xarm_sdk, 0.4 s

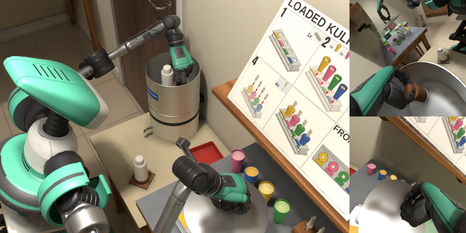R 455 -461 1024, 1 0 -100, 99 -16 1, 25, tips 15 26 124, 21 66 125, 4 66 125, -12 61 122, -28 63 109. L 632 132 896, 0 0 -100, 16 99 0, 22, tips 15 -30 124, 23 -65 125, 6 -68 124, -10 -40 58, -21 -40 53. Base. Camera 113 -866 1887, 31 61 -73, 88 -47 -2
right.set_servo_cartesian([455.4, -460.9, 1024.4, 179.7, -0.1, 80.8])
right.set_gripper_position(225)
right.move_thumb(15.2, 25.6, 124.0)
right.move_index(20.7, 65.7, 125.1)
right.move_middle(4.4, 66.4, 125.3)
right.move_ring(-12.4, 60.9, 121.8)
right.move_little(-28.0, 62.9, 109.3)
left.set_servo_cartesian([631.8, 132.2, 896.5, -179.8, 0.3, 170.8])
left.set_gripper_position(192)
left.move_thumb(14.5, -29.6, 123.5)
left.move_index(23.2, -64.6, 124.9)
left.move_middle(6.1, -68.0, 124.4)
left.move_ring(-9.6, -40.2, 58.3)
left.move_little(-21.4, -40.1, 53.1)
base.move(0.0, 0.0, 0.0)

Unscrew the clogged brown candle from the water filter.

right.set_servo_cartesian([455.6, -460.8, 1025.1, 179.7, -0.1, 80.8])
right.set_gripper_position(88)
right.move_thumb(16.2, 48.6, 117.0)
right.move_index(20.0, 53.6, 121.2)
right.move_middle(5.0, 56.3, 121.3)
right.move_little(-27.9, 62.9, 109.3)
left.set_servo_cartesian([631.3, 130.3, 894.0, -179.9, 0.2, 195.7])
left.set_gripper_position(49)
left.move_thumb(17.9, -58.7, 111.5)
left.move_index(21.2, -50.8, 120.6)
left.move_middle(5.7, -52.3, 118.2)
left.move_ring(-9.7, -40.8, 57.2)
left.move_little(-21.5, -41.4, 50.9)
base.move(-0.1, 0.0, 0.0)
